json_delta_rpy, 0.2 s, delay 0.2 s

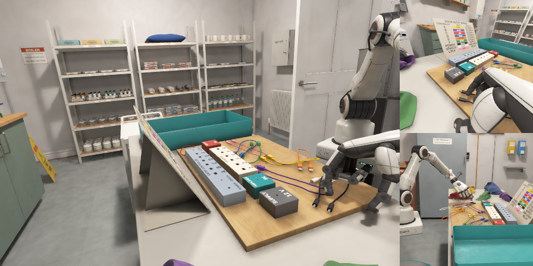R 656 225 62, 47 4 -88, 18 -98 4, 45, tips 21 21 175, 21 112 176, 9 62 106, -14 57 94, -30 55 84. Base. Camera 1209 407 388, -53 -80 -29, -82 57 -6

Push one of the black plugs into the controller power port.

{"arm": {"position": {"x": 0.9, "y": -0.7, "z": -1.5}, "rotation": {"roll": 1.3, "pitch": 0.1, "yaw": 0.3}}}
